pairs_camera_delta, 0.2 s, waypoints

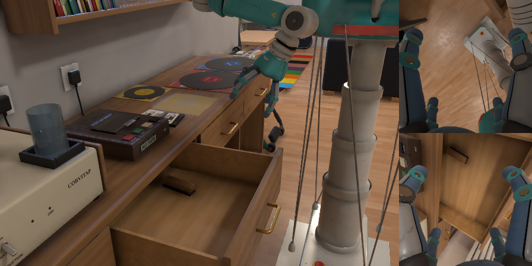R 134 -92 896, -44 75 49, 48 66 -58, 118, tips 0 -67 123, 66 0 123, 0 65 124, -66 0 123. L 343 -307 689, 3 91 42, -91 -14 38, 126, tips 0 73 123, 73 0 123, 0 -73 123, -73 0 123. Camera 623, -3 -91 -42

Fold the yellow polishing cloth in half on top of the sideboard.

R: position x=-22 y=-10 z=+50 rotation rx=+0.2 ry=-1.8 rz=-4.5 grip=-1 thumb thumb_x=+0 thumb_y=+1 thumb_z=+1 index index_x=+0 index_y=+0 index_z=+0 middle middle_x=+0 middle_y=+0 middle_z=+0 ring ring_x=+0 ring_y=+0 ring_z=+0 | L: position x=+0 y=+0 z=+0
